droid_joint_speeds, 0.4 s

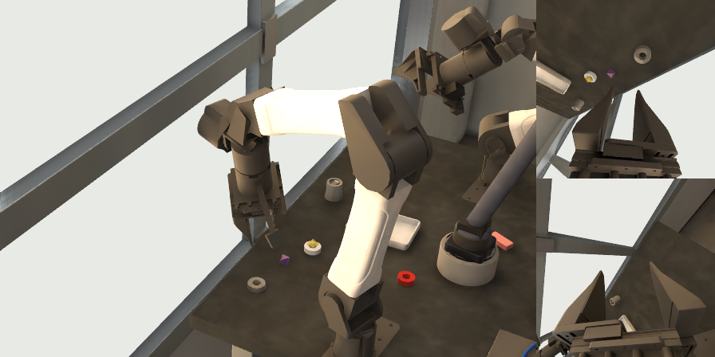R joints 20 -64 146 52 102 -120, 271 -298 171, 73 6 -68, -46 -69 -56, 75. L joints 12 -10 122 60 73 -37, 276 229 83, 8 -32 -94, 77 62 -14, 36. Camera -350 1220 955, 45 -71 -54, -83 -55 3

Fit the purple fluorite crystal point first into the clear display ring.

[0.00, 0.00, 0.00, 0.00, 0.00, 0.00, 0.00, 0.11, -0.11, 0.23, -0.18, -0.23, -0.51, 0.52]
